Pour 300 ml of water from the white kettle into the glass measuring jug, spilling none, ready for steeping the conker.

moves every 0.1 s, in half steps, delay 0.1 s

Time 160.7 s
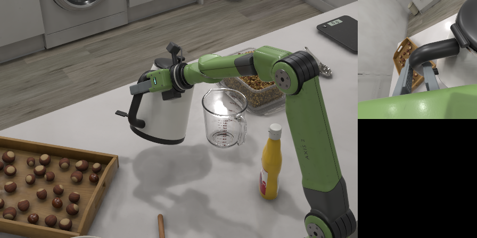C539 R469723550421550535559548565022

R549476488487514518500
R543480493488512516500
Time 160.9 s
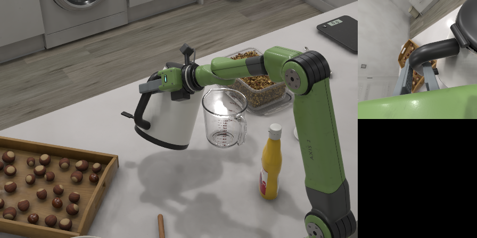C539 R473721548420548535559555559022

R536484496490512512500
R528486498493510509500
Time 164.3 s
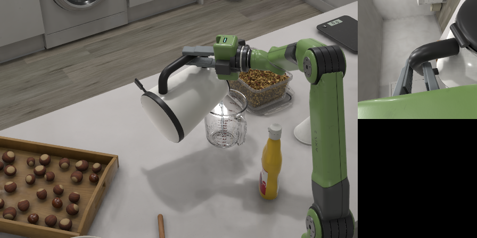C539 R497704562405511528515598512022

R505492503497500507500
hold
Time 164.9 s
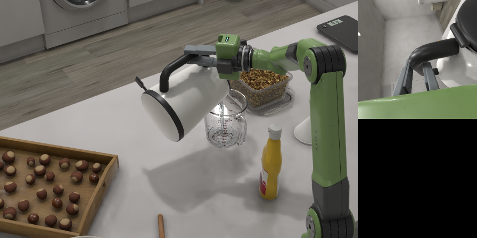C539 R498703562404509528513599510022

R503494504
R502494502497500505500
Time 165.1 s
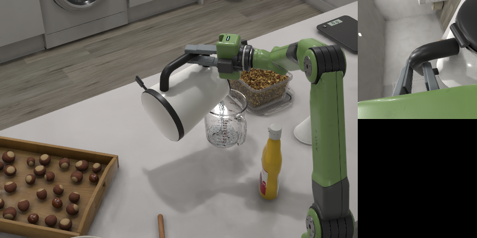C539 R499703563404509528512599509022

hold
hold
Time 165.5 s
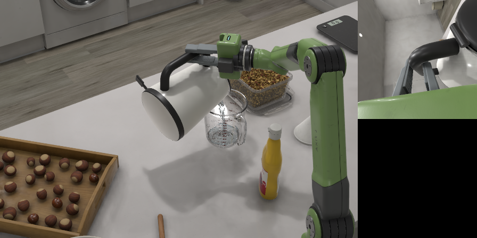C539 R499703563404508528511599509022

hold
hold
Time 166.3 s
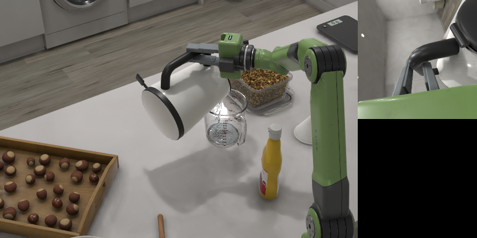C539 R500703563404507527509599508022

R511488508493500509500
R509488507493500509500
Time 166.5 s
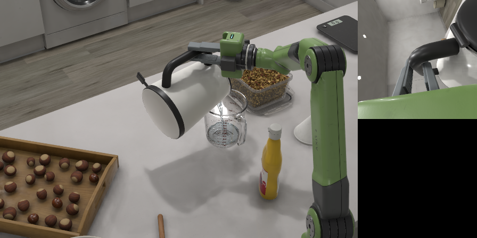C539 R501702564404505527507600506022

hold
R502494502
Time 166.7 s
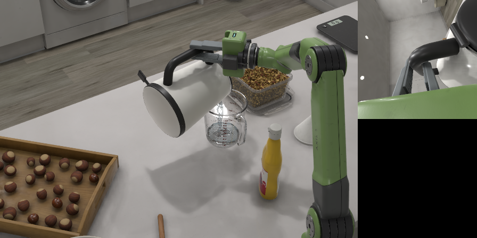C539 R502701565404504527505600504022

R500496500
hold
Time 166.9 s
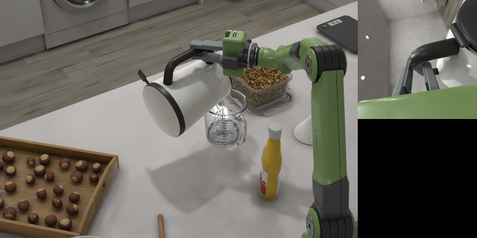C539 R502701565404504527505600504022

hold
hold
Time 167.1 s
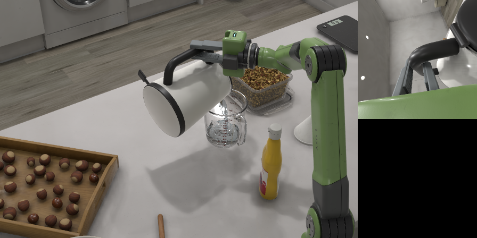C539 R502701565404504527505600504022

hold
hold
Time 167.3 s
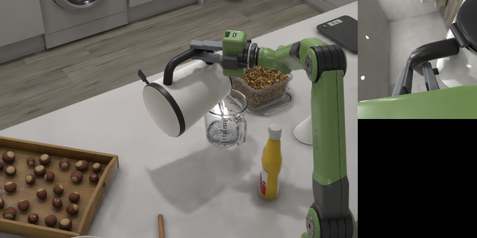C539 R502701565404504527505600504022

hold
hold
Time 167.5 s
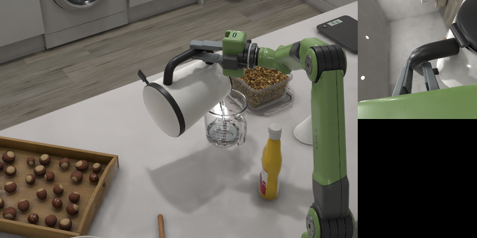C539 R502701565404504527505600504022

hold
hold
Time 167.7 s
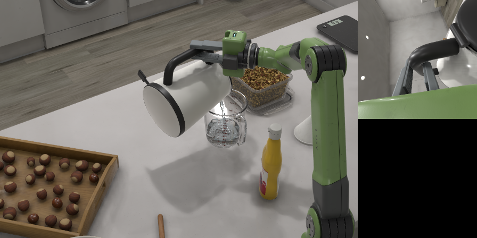C539 R502701565404504527505600504022

hold
hold
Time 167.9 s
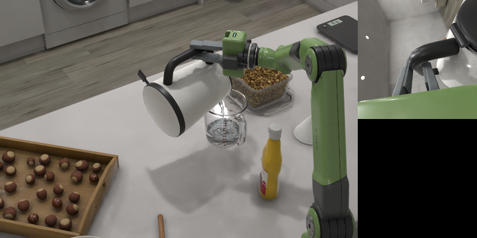C539 R502701565404504527505600504022

hold
hold
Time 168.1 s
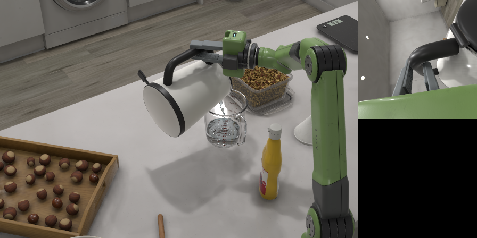C539 R502701565404504527505600504022

hold
hold
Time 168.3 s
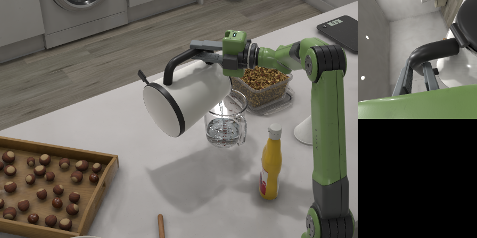C539 R502701565404504527505600504022

hold
hold
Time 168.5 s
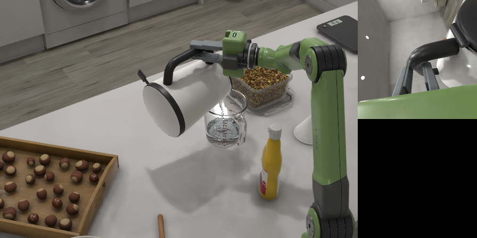C539 R502701565404504527505600504022

hold
hold
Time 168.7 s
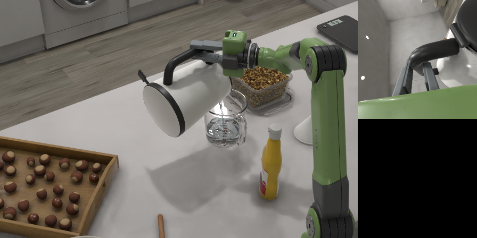C539 R502701565404504527505600504022

hold
hold
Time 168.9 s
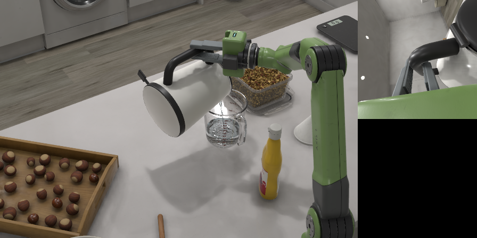C539 R502701565404504527505600504022

R502494500497500505500
R502494502
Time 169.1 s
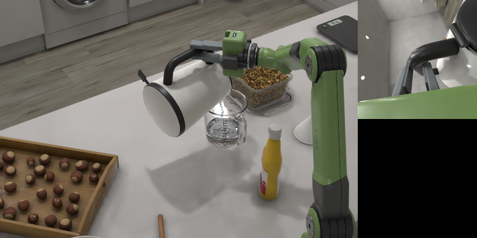C539 R502701565404504527505600504022

hold
R502494502497502505500
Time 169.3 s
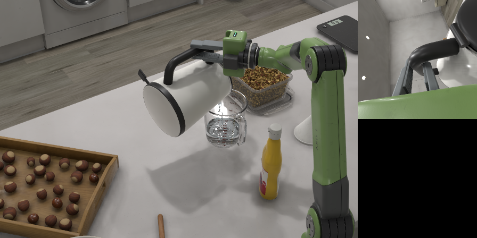C539 R502701565404504527505600504022

hold
hold
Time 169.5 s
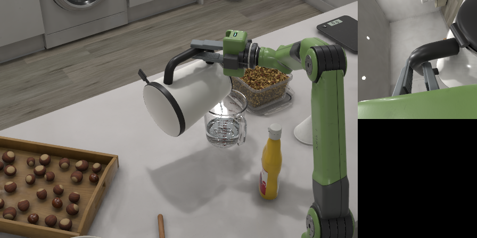C539 R502701565404503527505600504022

hold
hold
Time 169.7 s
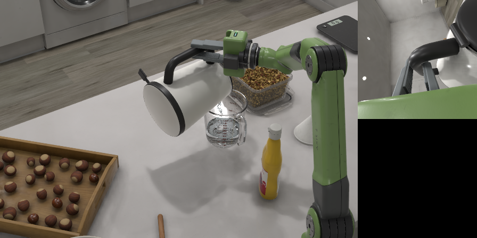C539 R502701565404503528504600503022

hold
R500496500
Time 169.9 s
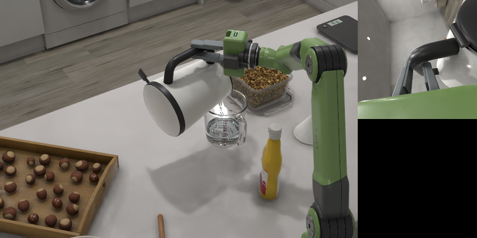C539 R502701565404503528504600503022

hold
hold
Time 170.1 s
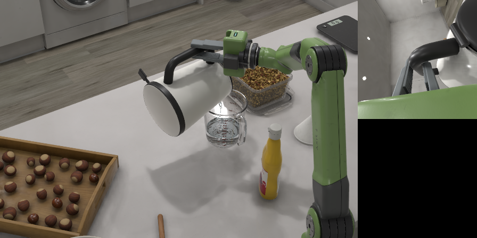C539 R502701565404503528504600503022

hold
hold
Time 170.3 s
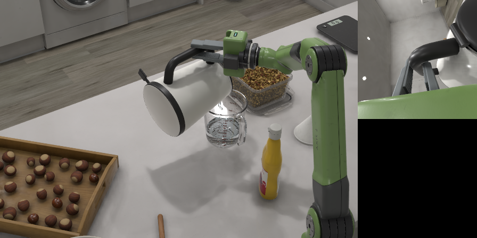C539 R502701565404503528504600503022

hold
hold
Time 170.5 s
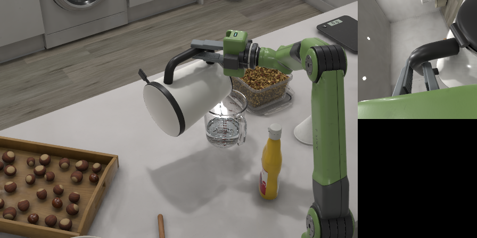C539 R502701565404503528504600503022

hold
hold
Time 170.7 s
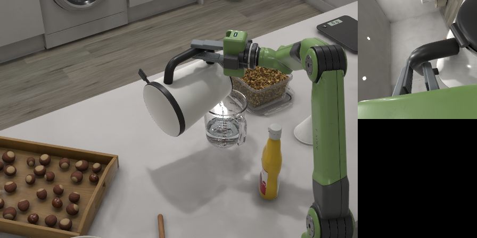C539 R502701565404503528504600503022

hold
hold
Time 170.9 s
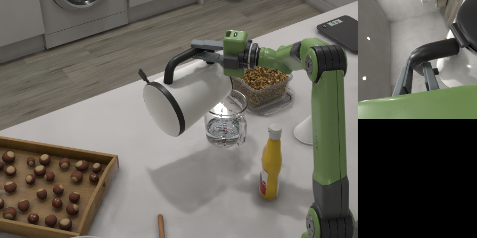C539 R502701565404503528504600503022

R484506486507500493500
R465516473515500481500
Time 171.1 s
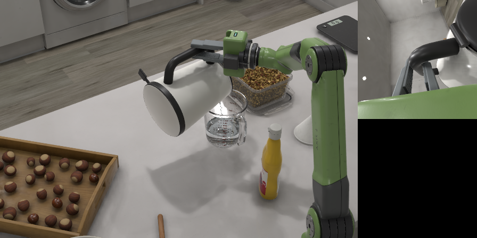C539 R502701565404503528505600503022

R456522463521498476500
R458522464519498477500
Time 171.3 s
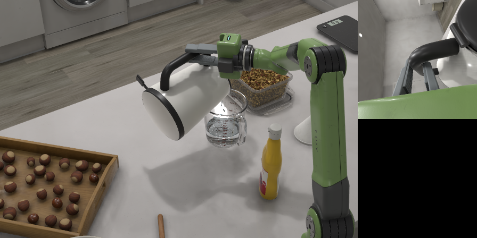C539 R498704562405510529514598511022

R464522467517498479500
R469518473515500481500
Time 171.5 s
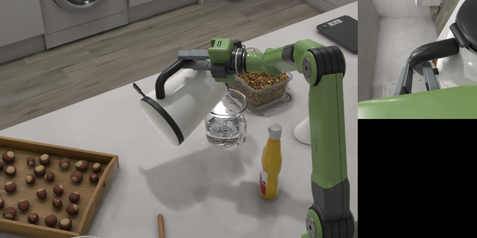C539 R495706560405515529520596517022

R483510484508500489500
R495500493
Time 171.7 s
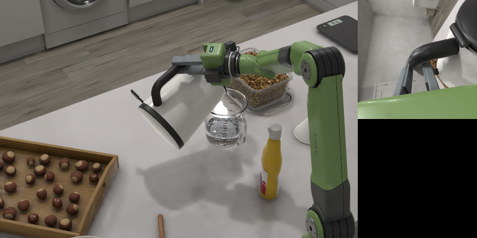C539 R491708557407521531529593523022

R502496498500498500500
hold
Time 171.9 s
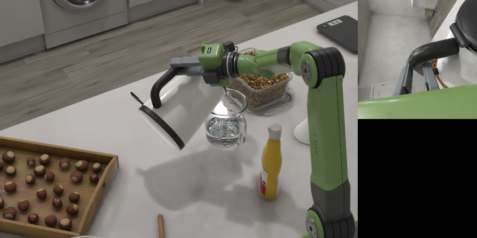C539 R491709556407522530530592524022

R500496500
hold
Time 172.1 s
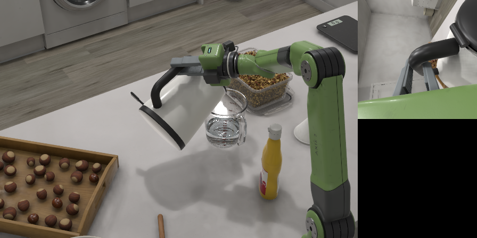C539 R491709556407522530530592524022

hold
hold
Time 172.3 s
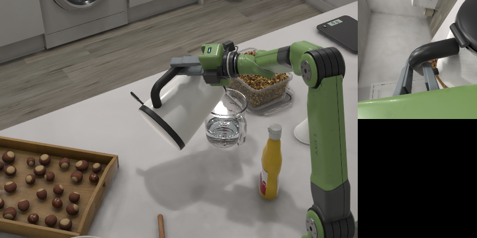C539 R491709556407522530530592524022

hold
hold
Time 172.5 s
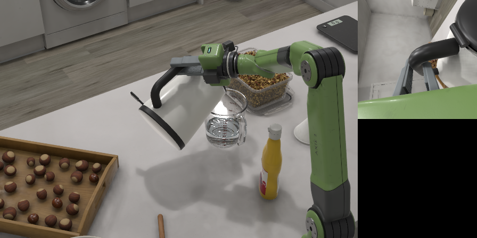C539 R491709556407522530530592524022

hold
R498500498502500500500
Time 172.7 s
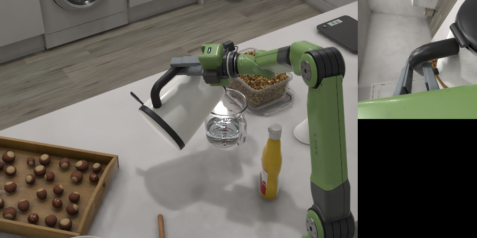C539 R491709556407522530530592524022

R493504493505500495500
R484510486510500488500
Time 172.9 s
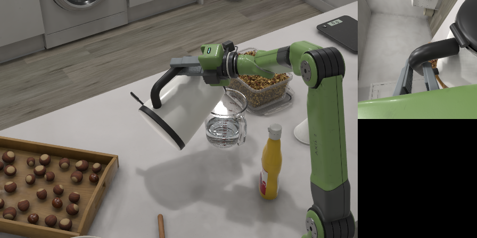C539 R490709556407523530531592525022

R478514479514500484500
R473522472519500479500
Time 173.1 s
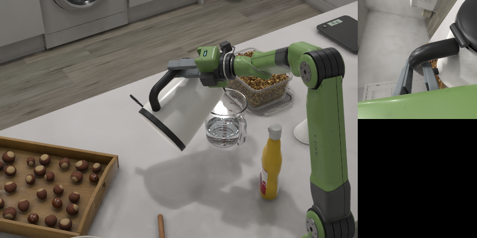C539 R489711555409527531536589529022

R473526468520500474500
R473530468522500472500
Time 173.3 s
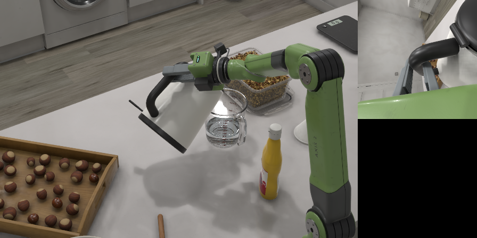C539 R486713552411531534543583535022

R474528474522498474500
R465522483523490476500
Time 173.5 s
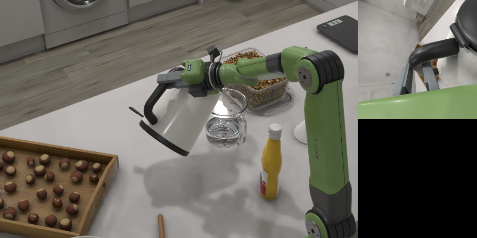C539 R483717549415537537551576541022

R457516495521484476500
R450514506523480476500
